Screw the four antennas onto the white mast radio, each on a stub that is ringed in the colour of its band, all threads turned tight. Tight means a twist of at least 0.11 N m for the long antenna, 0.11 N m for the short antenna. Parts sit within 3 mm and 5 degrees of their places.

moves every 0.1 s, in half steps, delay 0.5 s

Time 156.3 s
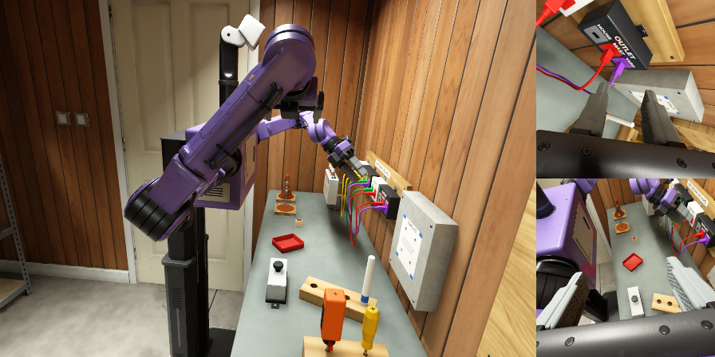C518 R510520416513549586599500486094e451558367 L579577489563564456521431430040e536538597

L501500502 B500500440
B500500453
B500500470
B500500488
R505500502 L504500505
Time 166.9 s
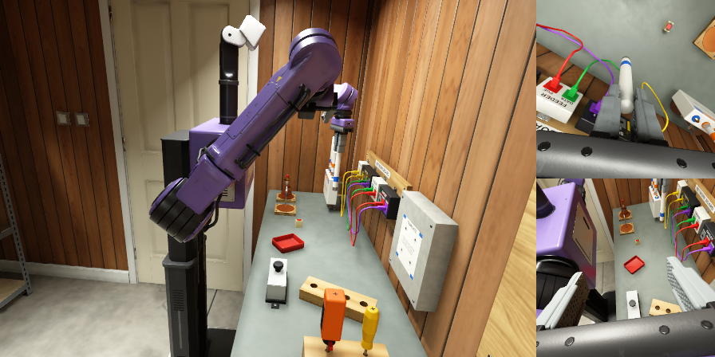C518 R518521421505549587600500494094e462558367 L571566545501600500461500592017e509507600

L536498661502402499500e489506512
L535500657502404499500e500504506
L532500650502408499500e509506501
L527502628502420499500e516506497
L522504602503434501500e520508495
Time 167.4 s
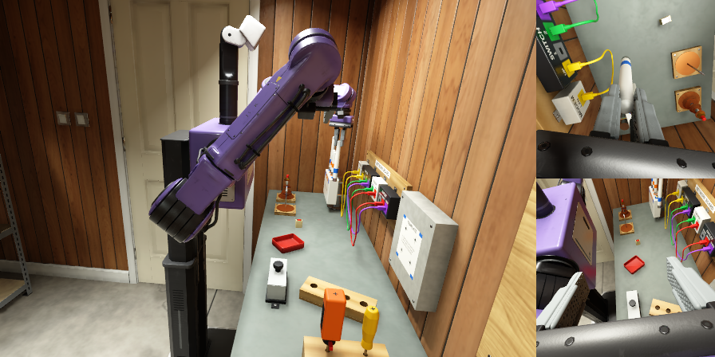C518 R518521421505549587600500494094e462558367 L578566578500600499409500542017e501509609

L514512565503452501500
L508516535502466499500
L504514511
L501506504502492499500
hold
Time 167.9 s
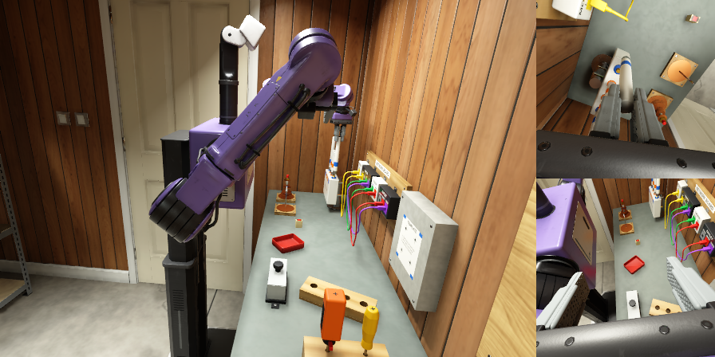C518 R518521421505549587600500494094e462558367 L585566606500600499401500483017e501511611

L500500500
hold
hold
L500502500
L497506499
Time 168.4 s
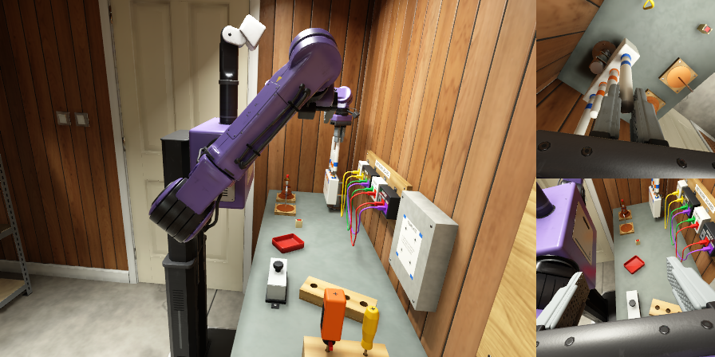C518 R518521421505549587600500494094e462558367 L586569615500600500409500459017e503512610

L497510499
L498512501
L498512501
L498514501
L500514500
L500514500
L500512500
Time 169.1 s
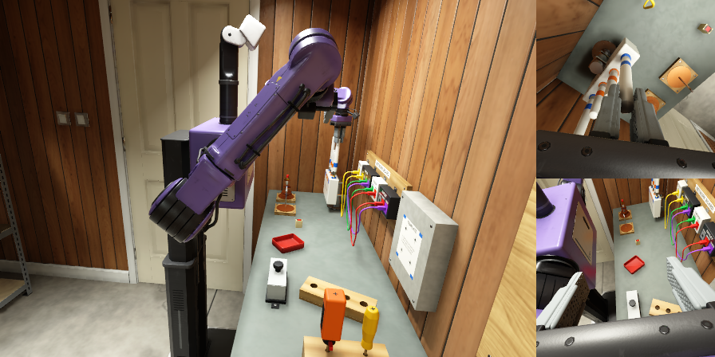C518 R518521421505549587600500494094e462558367 L586570615500600500409500459017e503512610

L500500500
hold
hold
hold
hold
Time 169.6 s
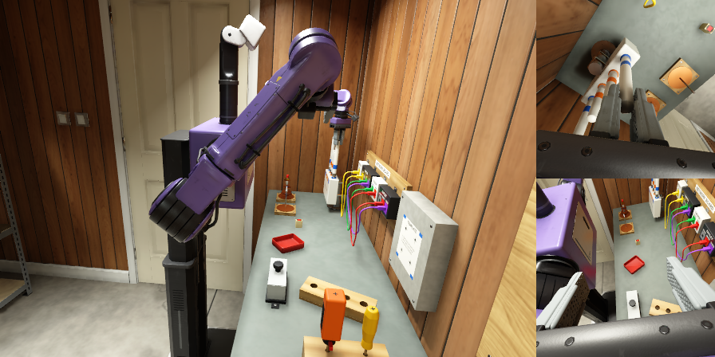C518 R517521421505549587600500494094e462558367 L586572615500600500409500459017e503512611

hold
L500500500500546500500
L500500500500592500500e496528527
L498500501500630500500
L499500503498640501500
L499500503498644501500e500542530
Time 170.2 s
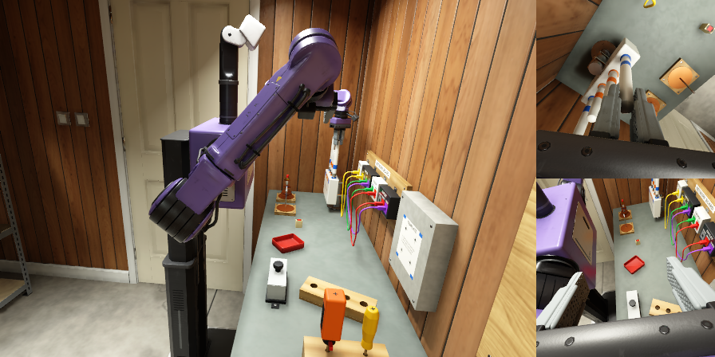C518 R518521421505549587600500494094e462558367 L586572615500600500409500459017e502512611

L498500501498644501500
L501500502500644500500
L501500502499644498500e503538522
L500500500499644498500
L500500500500644500500
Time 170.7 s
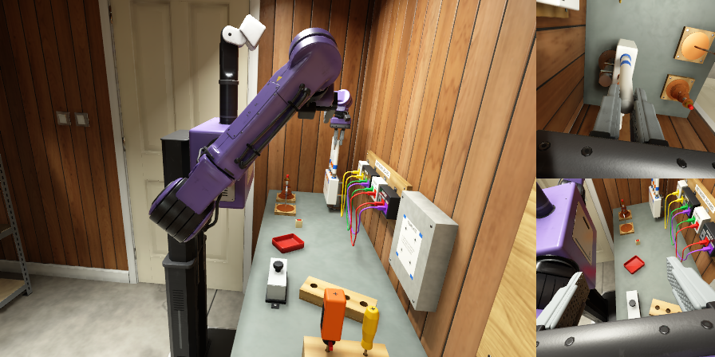C518 R518521421505549587600500494094e462558367 L586573615500600500402500519017e502517615

L500500500500644500500e505532515
L500500500500644500500
L500500500500644500500
L500500500500644500500
L500500500500644500500e505528509
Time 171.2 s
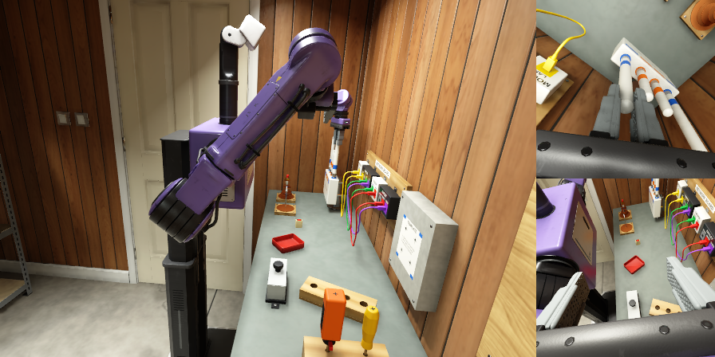C518 R517521421505549587600500494094e462558367 L586573615500600500458500591017e502525620

L500500500500644500500
L500500500500644500500
L499500498500644500500
L499500498500644500500
L499500498500644500500e506524504
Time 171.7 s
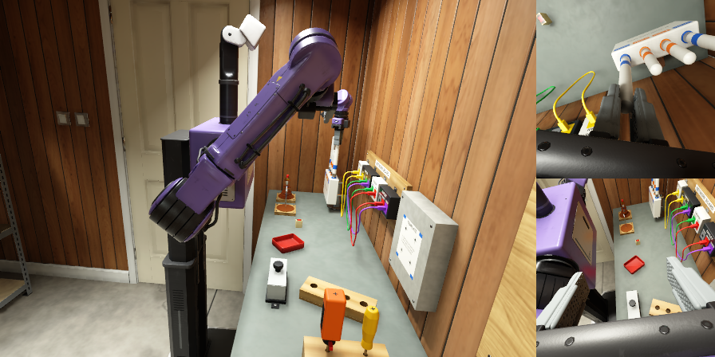C518 R518521421505549587600500494094e462558367 L586573615500600500566500575017e503530623

L499500498500644500500
L497500499500644500500
L497500499500644500500
L497500499500644500500
L497500499500644500500
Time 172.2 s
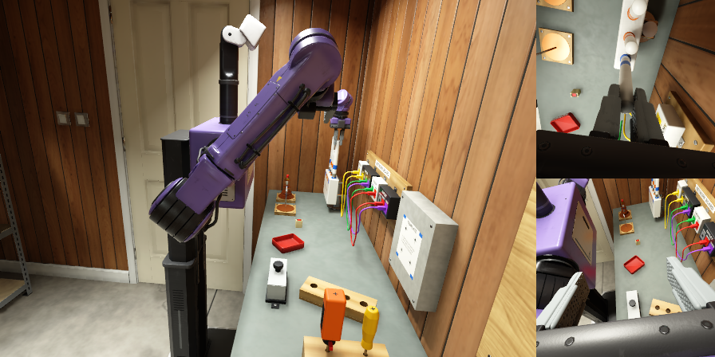C518 R518521421505549587600500494094e462558367 L586573615500600500598500481017e504535624

L498500501500644500500e505522502
L498500501500644500500
L498500501500636500500
L498500501500598500500
hold
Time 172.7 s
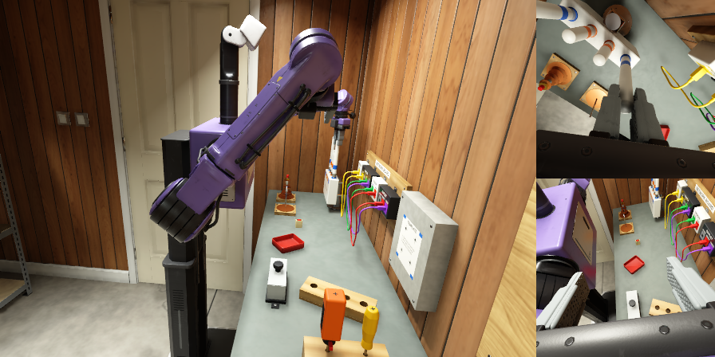C518 R518521421505549587600500494094e462558367 L586573615500600500532500405017e505539625

hold
hold
hold
L498500501500500500512
hold
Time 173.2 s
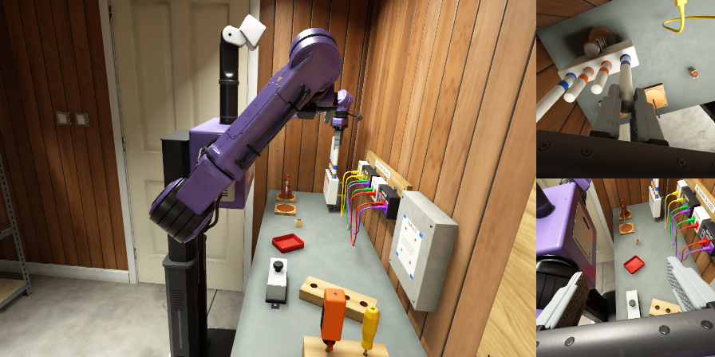C518 R518521421505549587600500494094e462558367 L586573615500600500439500420017e506543625

hold
hold
L500500500500494500500
L500500500500454500500
L500498500500410500500
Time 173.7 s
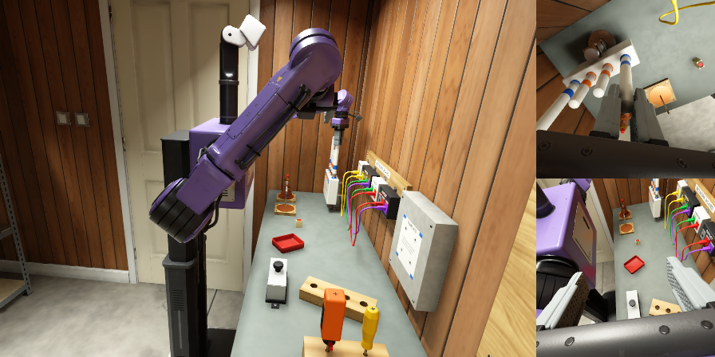C518 R518521421505549587600500494094e462558367 L586573615500600500434500425028e506543625

L500498500500374500500
L500498500500360500500e497488499
L500500500500356500500
L500500500500356500500
L500500500500356500500
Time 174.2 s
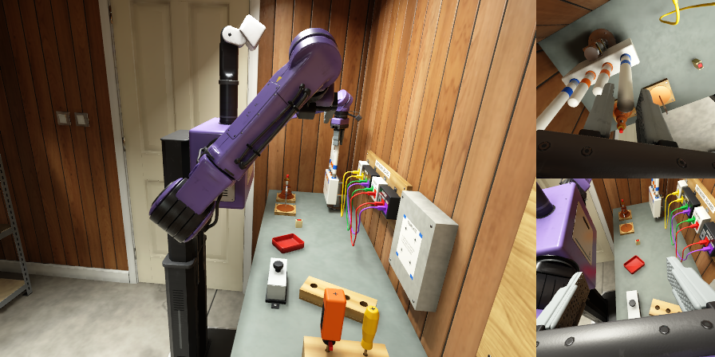C518 R518521421505549587600500494094e462558367 L586573615500600500438500421029e506543625

L500500500500356500500
L500500500500356500500
L500500500500356500500e495486498
L500500500500356500500
L500500500500356500500
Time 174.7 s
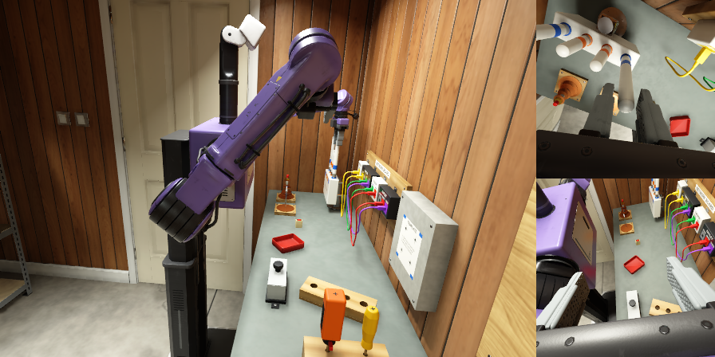C518 R518521421505549587600500494094e462558367 L586573615500600500520500402029e505540625

L500500500500356500500
L498498501500356500500e496480495
L498498501498356501500
L499498498498356501500
L500500500500356500500
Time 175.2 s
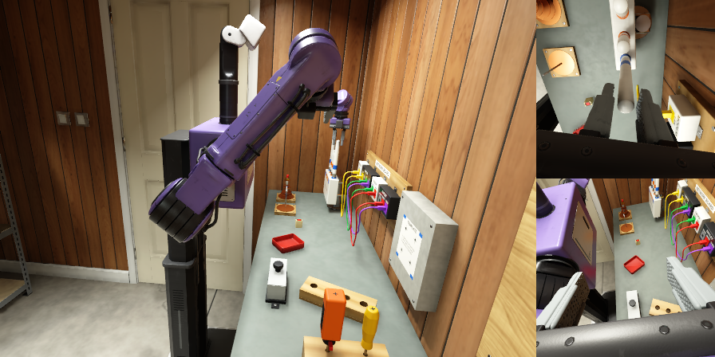C518 R518521421505549587600500494094e462558367 L586573615500600500595500468029e504536624

L500500500500356500500e497476491
L500500500500356500500
L500500500498356501500
L500500500500356500500e497470486
L500500500500356500500
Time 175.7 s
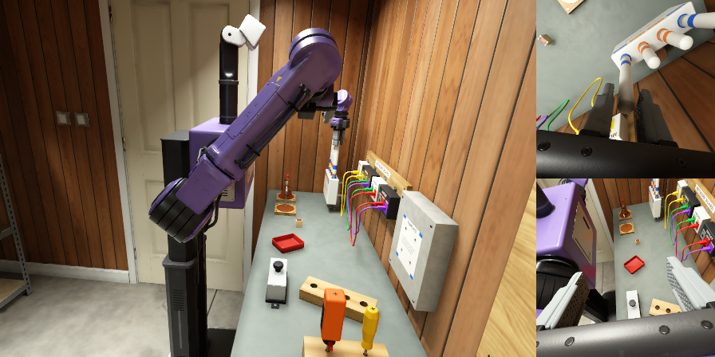C518 R518521421505549587600500494094e462558367 L586573615500600500568500573029e503531623

L500500500500356500500e497470484
L500500500498364501500
L500498500498402501500
L500498500500448500500
L498500501500482500500
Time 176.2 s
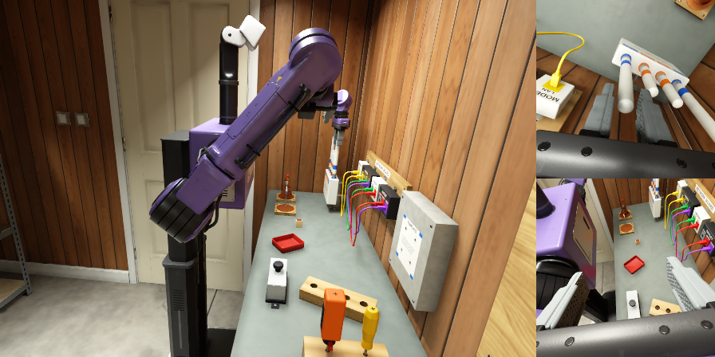C518 R518521421505549587600500494094e462558367 L586573615500600500481500598029e502525620

L500500500500496500471
hold
hold
hold
L500500500500508500500
